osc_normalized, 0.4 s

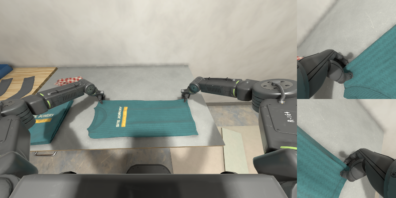R 582 -269 820, -31 -1 -95, 95 2 -31, 18, tips 13 26 104, 19 56 107, 3 57 106, -12 58 105, -26 60 94. L 567 341 821, -31 -1 -95, -95 -3 31, 19, tips 13 -25 104, 18 -55 106, 3 -57 107, -12 -58 104, -23 -71 93. Base. Head 0 52. Camera 130 0 1415, 61 0 -79, 0 -100 0

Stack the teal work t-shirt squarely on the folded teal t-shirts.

[0.005, 0.001, 0.017, 0.003, -0.057, 0.000, -0.26, 0.001, -0.030, -0.002, -0.006, 0.021, -0.010, 0.001, 0.020, -0.002, 0.003, 0.018, -0.007, 0.006, 0.019, -0.004, 0.001, -0.001, 0.019, 0.001, -0.053, 0.000, -0.27, 0.001, 0.023, 0.001, -0.005, -0.016, -0.003, 0.000, -0.028, -0.003, 0.007, -0.016, -0.007, 0.000, 0.000, 0.000, 0.000, 0.000, 0.000, 0.000, 0.000]
